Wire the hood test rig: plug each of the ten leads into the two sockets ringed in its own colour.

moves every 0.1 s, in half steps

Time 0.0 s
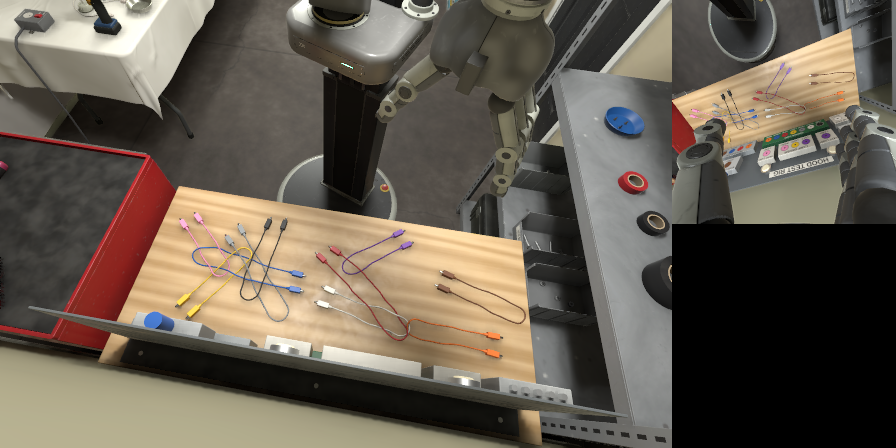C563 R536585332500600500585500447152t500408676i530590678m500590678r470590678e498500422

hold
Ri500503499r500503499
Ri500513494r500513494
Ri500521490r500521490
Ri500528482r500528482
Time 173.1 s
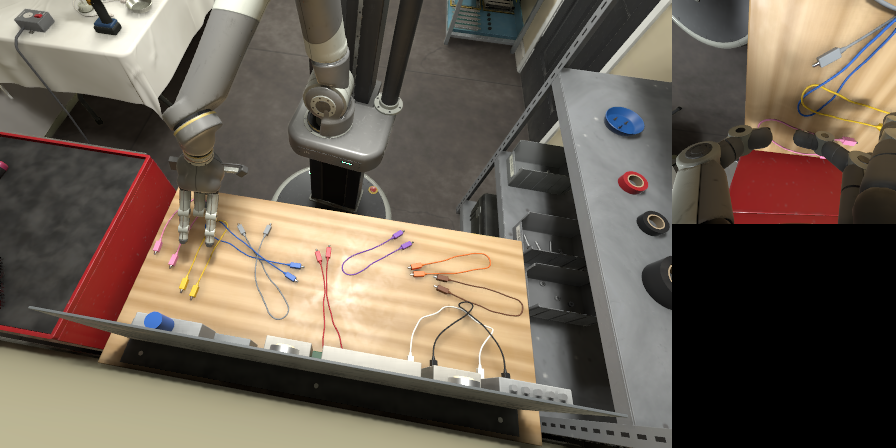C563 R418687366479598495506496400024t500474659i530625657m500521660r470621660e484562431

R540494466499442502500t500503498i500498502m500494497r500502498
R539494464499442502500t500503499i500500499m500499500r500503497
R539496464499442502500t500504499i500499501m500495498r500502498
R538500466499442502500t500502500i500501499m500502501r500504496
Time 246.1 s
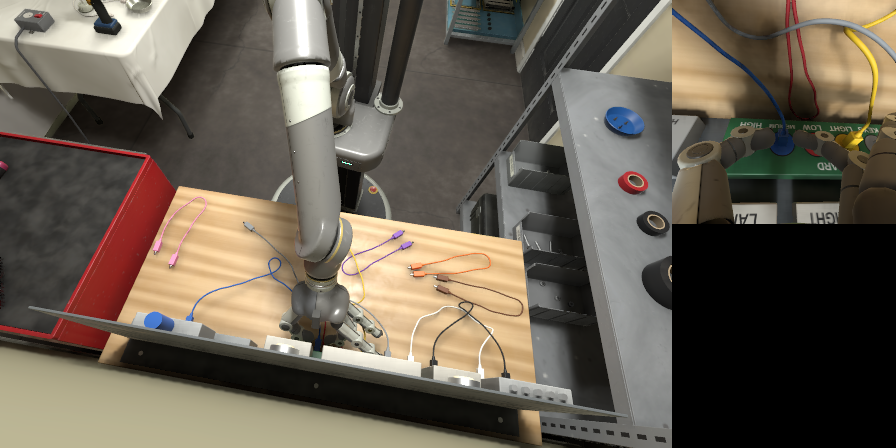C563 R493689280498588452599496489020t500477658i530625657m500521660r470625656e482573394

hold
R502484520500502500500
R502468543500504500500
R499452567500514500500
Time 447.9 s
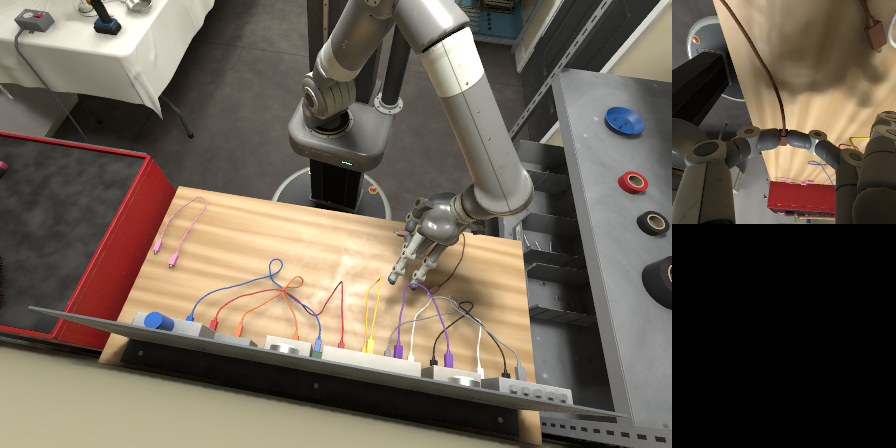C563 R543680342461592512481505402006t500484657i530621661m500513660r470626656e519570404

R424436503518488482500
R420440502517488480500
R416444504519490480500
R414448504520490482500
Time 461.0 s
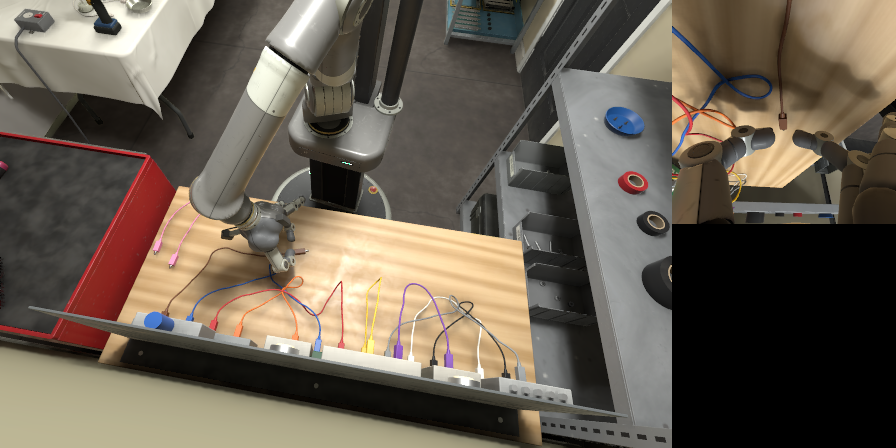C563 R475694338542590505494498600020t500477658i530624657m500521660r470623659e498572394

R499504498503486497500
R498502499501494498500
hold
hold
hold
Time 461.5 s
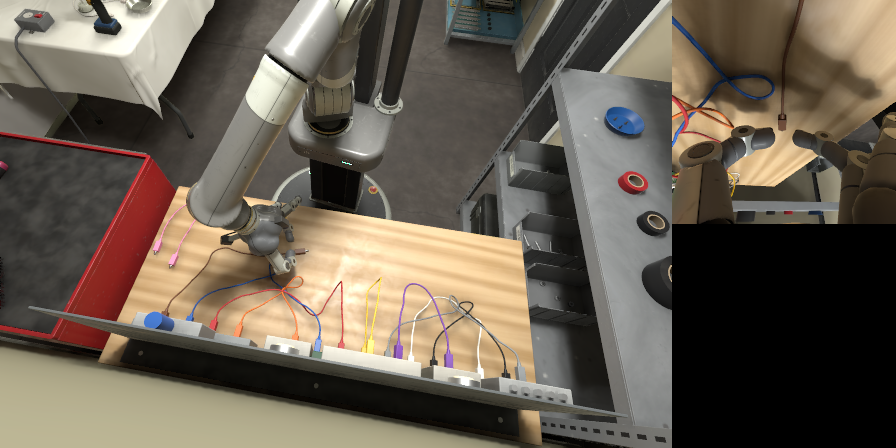C563 R474694337543590508489497599020t500477658i530624657m500521660r470623659e498574391

hold
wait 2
R502508499501498498500
R504516501502498493500
R508524498502498493500e502518470
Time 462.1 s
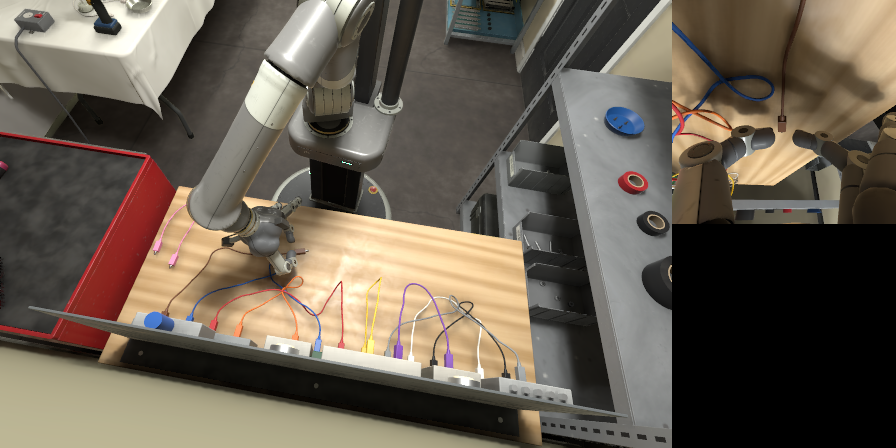C563 R475696337545589509488496599020t500477658i530624657m500521660r470623659e498575388

R508526500502496493500
R508524500
R502520501501498496500
R502514501
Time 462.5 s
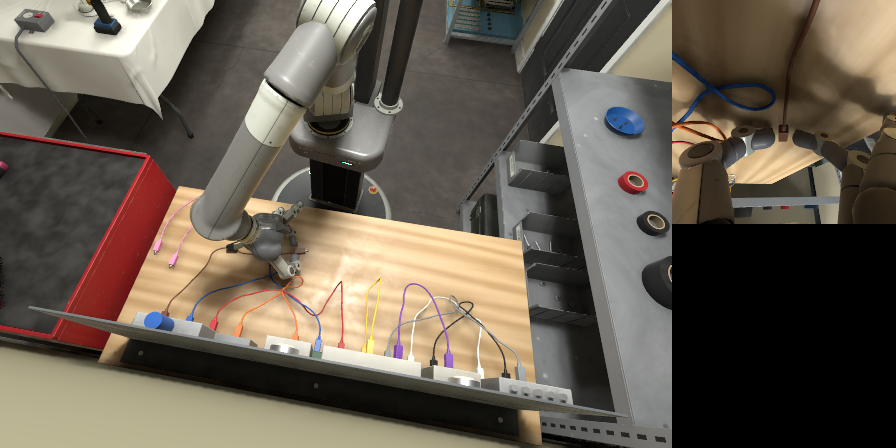C563 R476701337549587511486495599020t500477658i530624657m500521660r470623659e498578383

R502510499
R500506500i500500499
hold
Ri500499501
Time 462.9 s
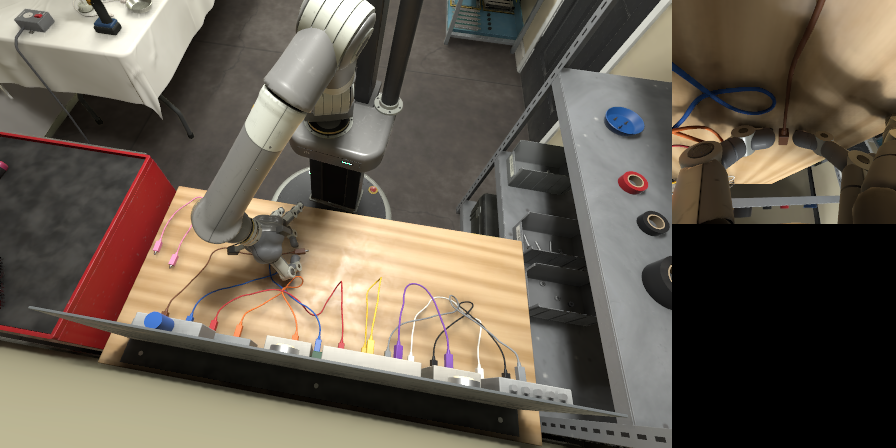C563 R477702337549587512485495599020t500477658i530626655m500521660r470623659e498579382

Ri500498502
Ri500500501
Ri500497503
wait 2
Rt500505500i500498502m500495500r500502498
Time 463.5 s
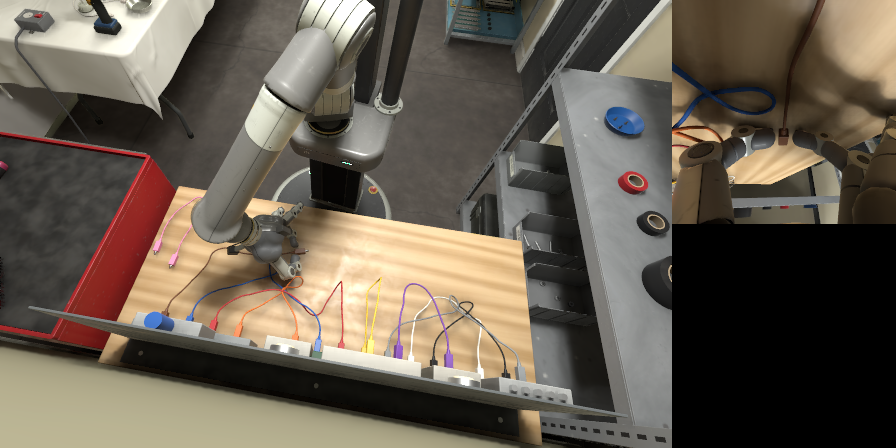C563 R476702337549587512485495599020t500477658i530626655m500521660r470623659e498579382

hold
Rm500495500
Rt500504500m500495500
Rm500495500
Rt500502498m500494496r500502498
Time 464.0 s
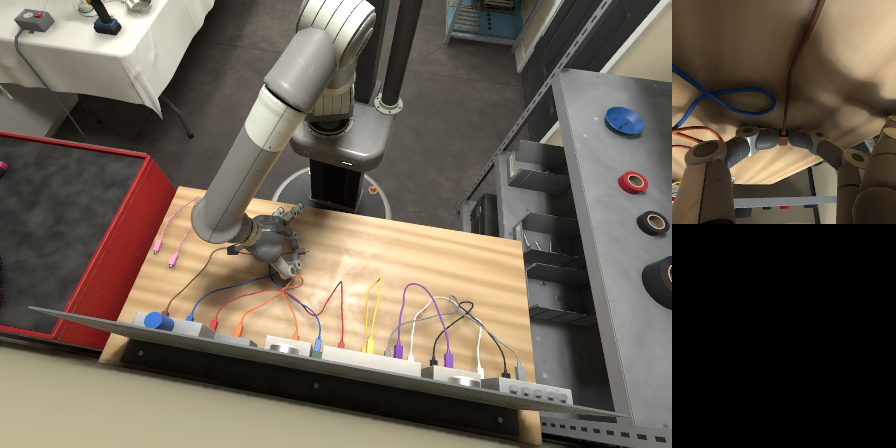C563 R476702337549587512485495599010t500482658i530626655m500515661r470622660e498579382

Rt500510494i500495505m500481488r500499500
Rt500517488i500491508m500471478r500496503
Rt500520487m500469477r500493505
Rt500521487i500491508m500468477r500494504
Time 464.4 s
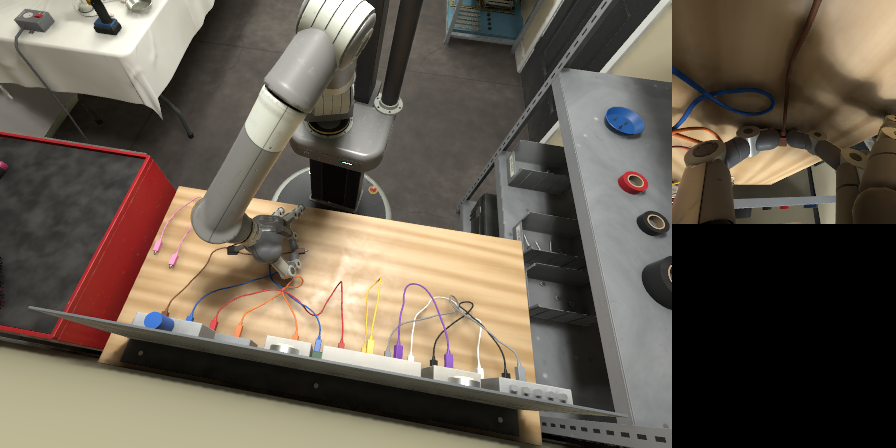C563 R476702338548587513485494599006t500483656i530625657m500513659r470614666e498579381

Ri500490508r500496503
Ri500490508r500499501
R501502498
Ri500502498r500508494
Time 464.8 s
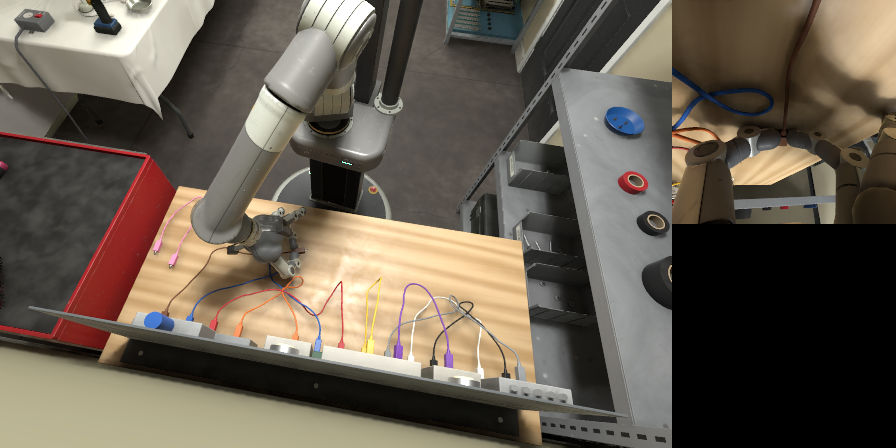C563 R476702338548587513485493599006t500484657i530623658m500513659r470608670e498579381

Ri500501499r500509493
Ri500498502r500510492
Ri500493507r500513489
Rr500511491
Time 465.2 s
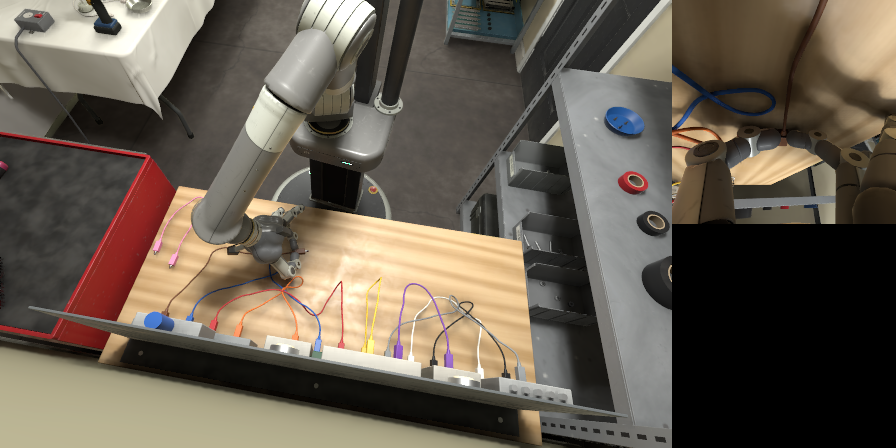C563 R476702337548587512485494599006t500484657i530625656m500513659r470619662e498579381

Ri500492507
hold
hold
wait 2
R499478496493504498500
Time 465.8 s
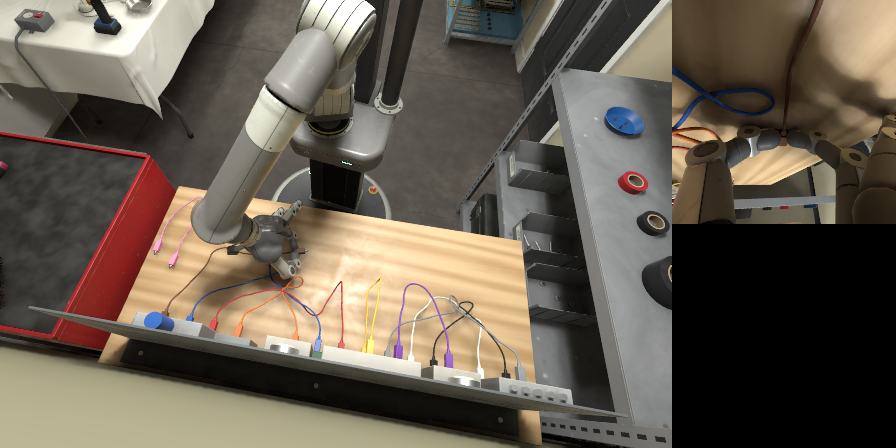C563 R476702338548587513485493599006t500484657i530624657m500513659r470626655e498579381

R495454491491510496500
R488442487482526495500i500504496
R480444481473542493500
R477452478471552492500
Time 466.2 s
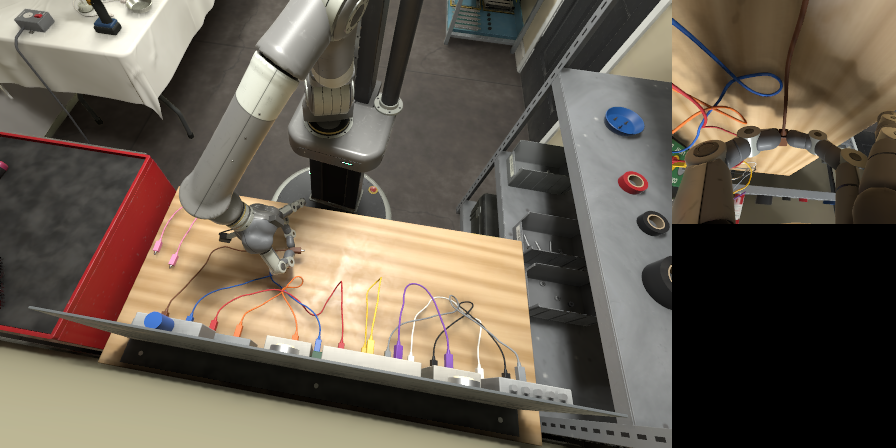C563 R474691334551585492505506600006t500484657i530622659m500513659r470626655e495572394

R476460474472556491500
R475468472474554491500i500501500
R475472472478552490500i500499501
R473478470480554487500
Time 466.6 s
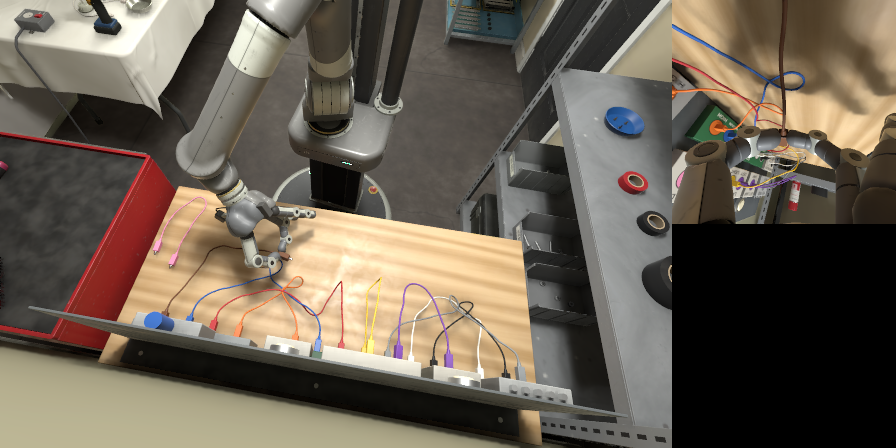C563 R468683327546577456545523586006t500484657i530626656m500513659r470626655e492566408

R472480468482554487500
R472480468482554487500
R472480467482556489500
R470480467486556487500
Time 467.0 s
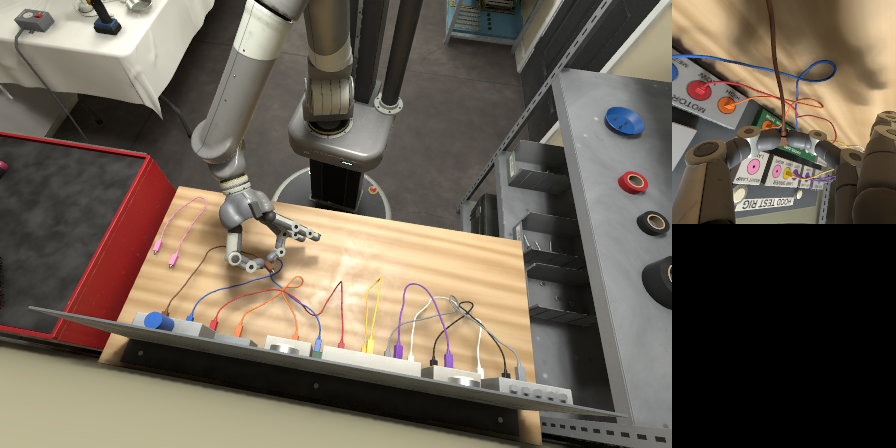C563 R461678319529565429579526556006t500484657i530620661m500513659r470626655e491564418

R467480466488556489500
R467480466490556488500
R468476468494558487500
R466476470500558485500
